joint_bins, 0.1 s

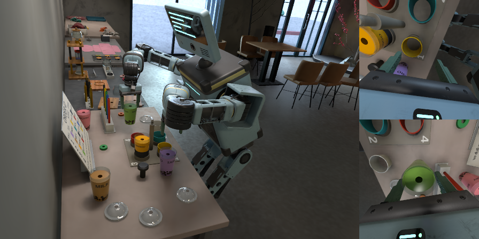R joints 131 48 -100 120 -82 85 -29, 432 -202 171, 1 0 -100, 99 16 1, 79. L joints 125 22 -97 140 90 -83 27, 280 65 138, 5 0 -100, -100 0 -5, 88. Torso joints 411. Base. Camera 715 1095 784, -37 -81 -46, -93 37 10

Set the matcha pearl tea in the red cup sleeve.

128 115 130 125 130 127 138 172 129 146 127 130 131 127 111 222 129 128 128 128
